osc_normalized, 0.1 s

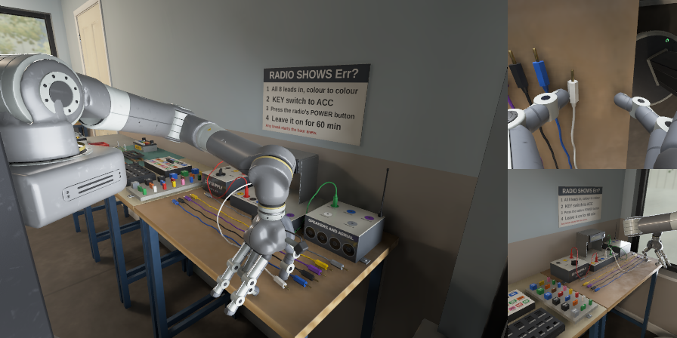R 263 -364 878, 0 -1 -100, -82 57 0, 64, tips 0 -45 170, 30 125 157, 0 42 172, -30 124 157. Base. Camera -263 -508 1323, 90 32 -29, 34 -94 1

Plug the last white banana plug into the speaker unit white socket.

[-0.024, 0.020, 0.000, -0.004, -0.002, -0.034, 0.16, 0.000, 0.000, 0.000, 0.000, 0.000, 0.000, 0.000, 0.000, 0.000, 0.000, 0.000, 0.000, 0.000, 0.000, 0.000]
